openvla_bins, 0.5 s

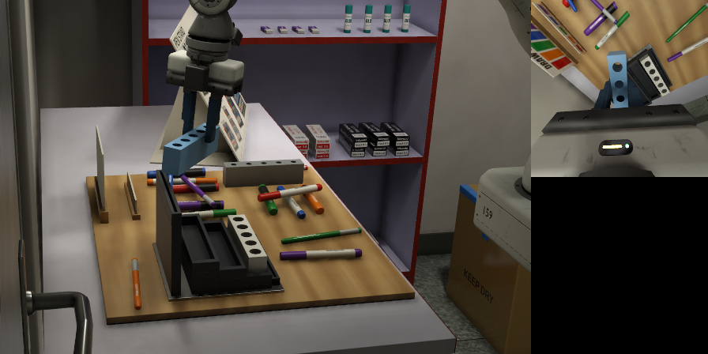R -106 -72 1378, -13 93 33, 94 22 -26, 27. Base. Camera 630, 4 -93 -36

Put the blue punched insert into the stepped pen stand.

150 159 116 132 57 109 1 128 128 128
